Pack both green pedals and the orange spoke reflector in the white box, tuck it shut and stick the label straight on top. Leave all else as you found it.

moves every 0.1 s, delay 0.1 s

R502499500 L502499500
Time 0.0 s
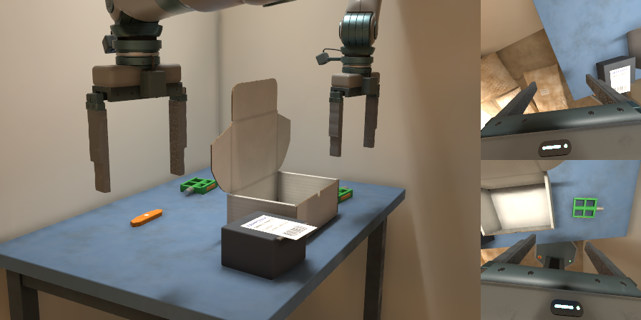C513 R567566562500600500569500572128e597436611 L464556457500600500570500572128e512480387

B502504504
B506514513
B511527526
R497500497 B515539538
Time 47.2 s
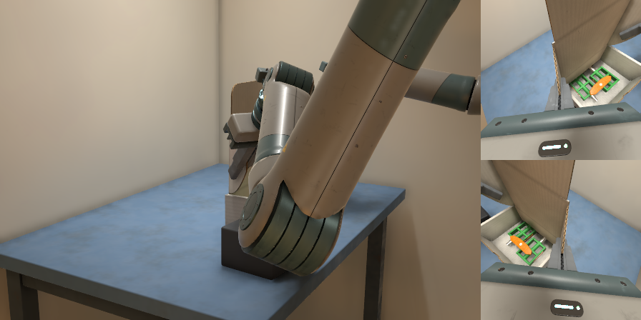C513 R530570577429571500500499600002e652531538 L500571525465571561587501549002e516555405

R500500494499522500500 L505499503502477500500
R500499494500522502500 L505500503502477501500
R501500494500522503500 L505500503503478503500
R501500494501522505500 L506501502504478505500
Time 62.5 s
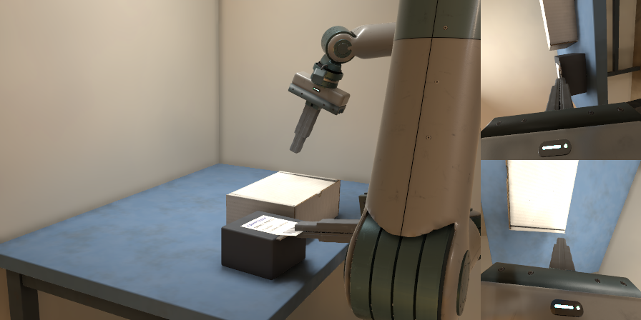C513 R535569577468593519420463547000e641495557 L527583480420517557514598490000e540554370

L512463491
L512462492
L509473494
L505486497
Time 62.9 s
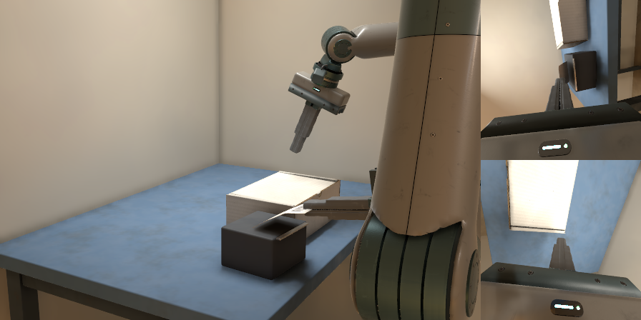C513 R535569577468593519420463547000e641495557 L531572478420518557515598490000e541553367

hold
hold
hold
L501494517
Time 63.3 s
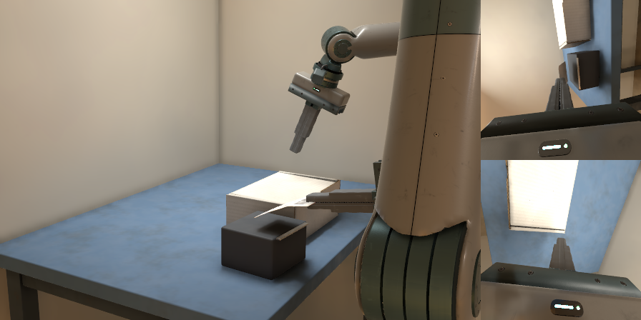C513 R535569577468593519420463547000e641495557 L531570477420518557514598490000e542553366

L502488536500499501500
L503484556500498501500e516525555
L504485566500498500500
L504489573500498500500
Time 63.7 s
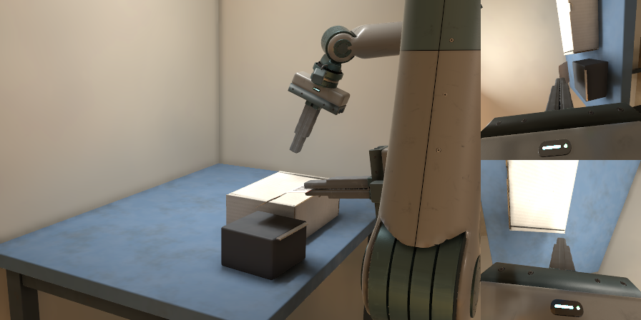C513 R535569577468593519420463547000e641495557 L532566490419517556514599490000e545558375

L504494575500498500500
L504499575500498500500e519513577
R499499496 L504502574500498499500e516507576
R490500481 L504507571500498499500e514502573
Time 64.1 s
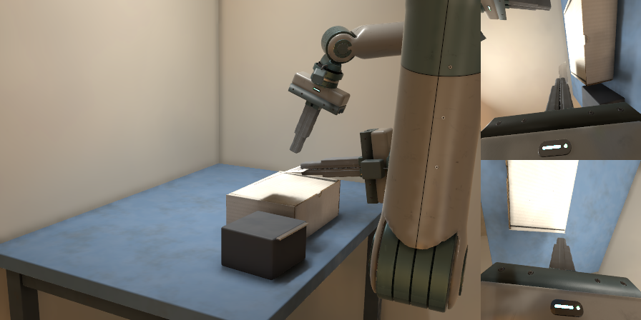C513 R535569577468593519420463547000e641495557 L533565517417517553514599491000e553565401

R480502463500501500500 L504511564
R472503450 L504519545
R469503446500501500500 L503525523500500499500
R469504445500501500500 L503528506
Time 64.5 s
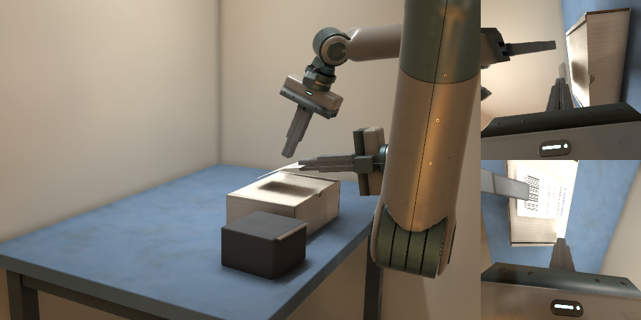C513 R528570566468593519420463548000e635497554 L534569538416517551514599491000e559565424

R471506448 L503527499
R478513460 L502518498
R486520475
R494526488
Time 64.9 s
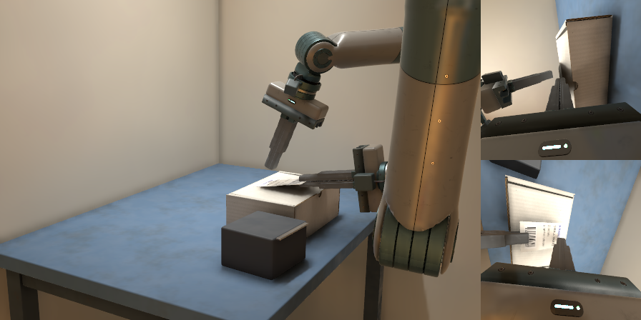C513 R518574549468593520421463548000e624500548 L535578539416517551515599491000e560565425

R499526495
R500517498
R501508499 L501499499
hold
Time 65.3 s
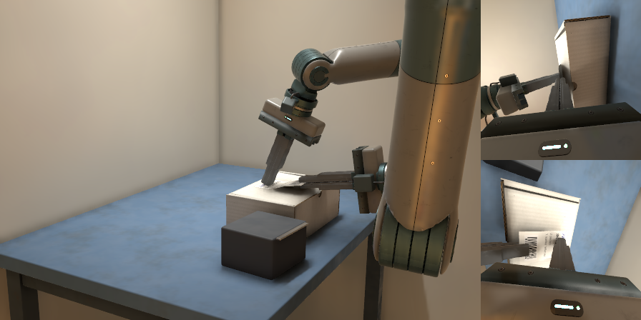C513 R517581547468593520421463548000e622505544 L535578539416518551515598491000e560565425

hold
L501496499500500501513
L502494499
L511494493
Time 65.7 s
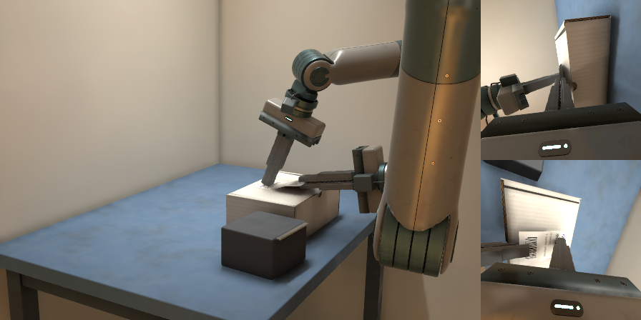C513 R517581547468593520421462548000e622505544 L535578539416517551515598491013e560565425

L522496487
L534494480
R501501499 L540490476
R504493497e502495504 L544487473e524501485
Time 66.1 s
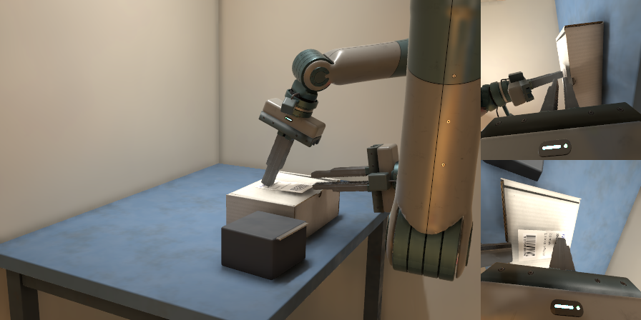C513 R517581547468593520421462548000e622505544 L543576534416517552514598491013e563565423

R509486494e506492508 L543485474e523500486
R518487489 L530489481
R524496485 L515494490
R522509487
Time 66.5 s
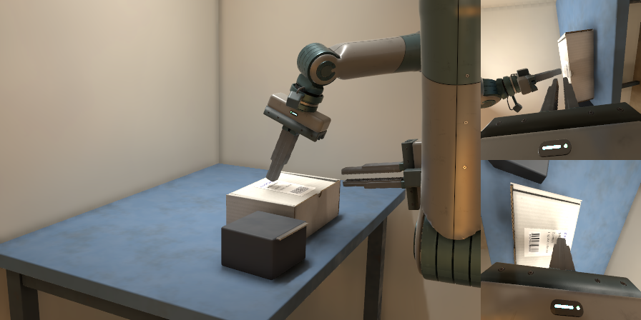C513 R521578545468593520421462548000e624503546 L556572526416517552515598490013e571566417

R513516492
R505514497
R502505498
R504494496
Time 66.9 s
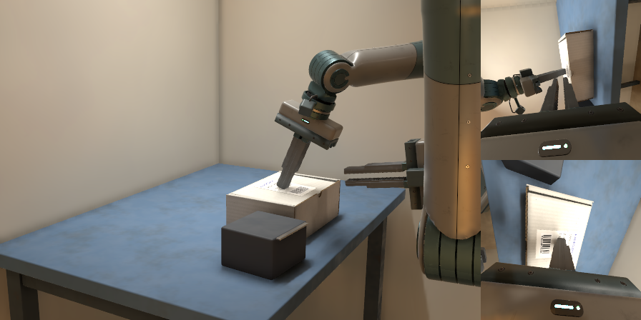C513 R525582543468593520421462548000e629506547 L556572526416517551514599491013e572565417

R509486493 L500499499
R517487489
R524495485
R522509487
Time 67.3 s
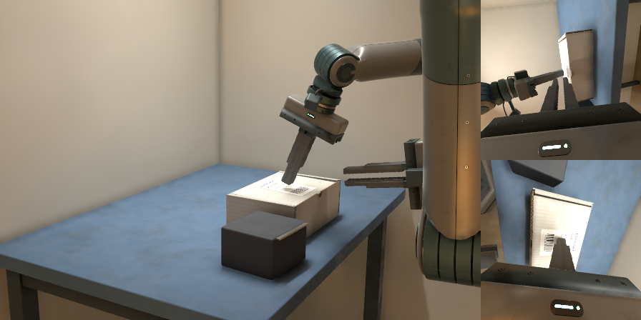C513 R529578540468593520421462548000e631505548 L556572526416517551514599491013e572566417

R514516491
R506514497
hold
hold
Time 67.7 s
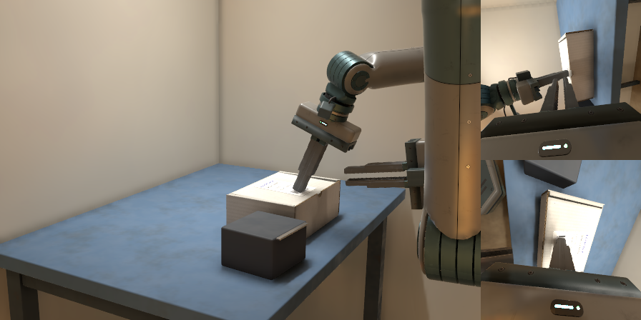C513 R533582537468593520421462548000e635509549 L556571526416517551514599491013e572565417

hold
hold
R501486500 L495495486500500500540
R503469504500500499540 L489490472500500500540
R506456514500500500540 L485486461500500500540
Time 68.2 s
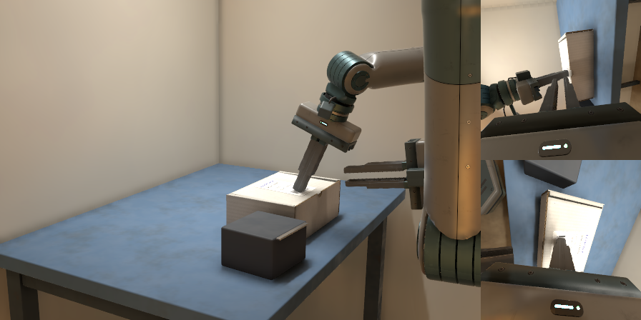C513 R534582537468593519421463548000e635508549 L556571525416517551514599491031e572566416

R512456523500500500540e514471520 L486485460501500500537
R516462532500500500540e520470521 L491489472
R517464537500500500537e522473519 L496494486
R518467539e523475517
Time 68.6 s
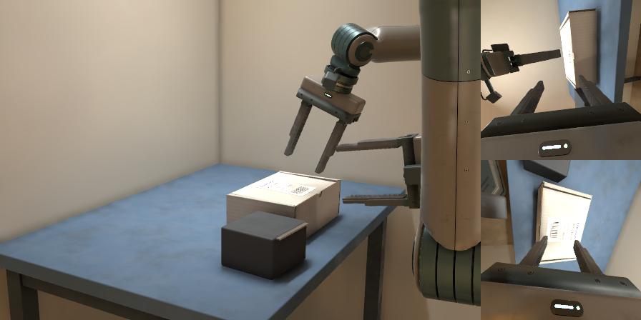C513 R537567544468593520421462548080e640499555 L551567512416518552515598491090e567566404

R518469536
R512477524
hold
hold
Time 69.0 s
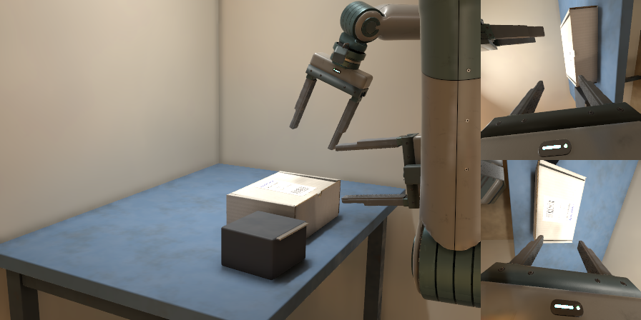C513 R543556557468593520421462548090e647491560 L551567512416517552514599491090e566566403

R500499499
hold
hold
hold
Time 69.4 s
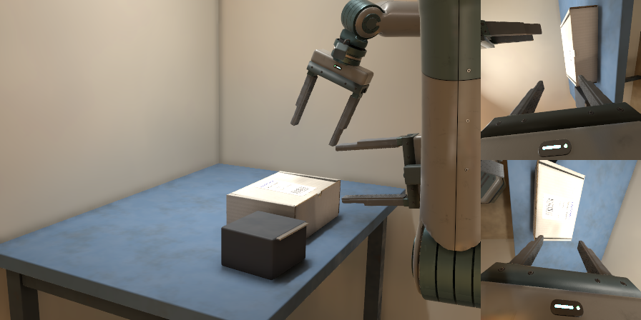C513 R543556558468593520421463548090e648490561 L551567512416517552515599491090e567566403

hold
hold
hold
L500500499
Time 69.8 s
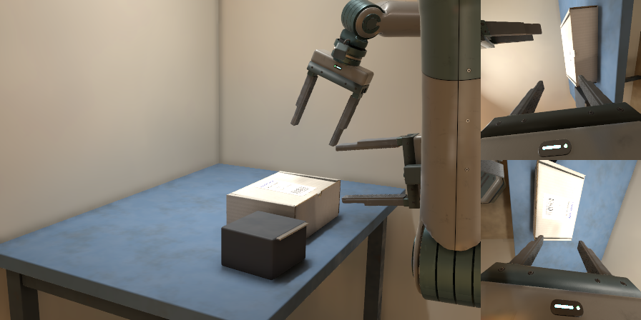C513 R543556558468593520421463548090e648490561 L551566512416517552514599491090e567566403

hold
hold
hold
hold
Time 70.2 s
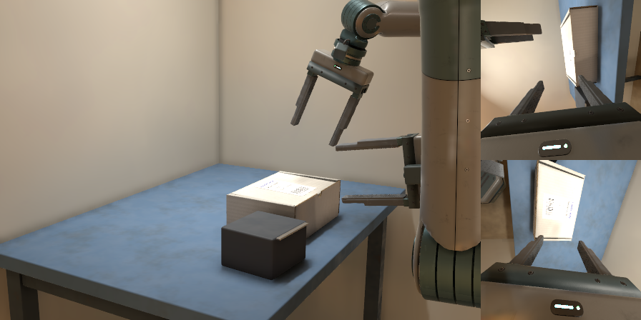C513 R543556558468593520421463548090e648490561 L551567512416517552515599491090e567566403

done
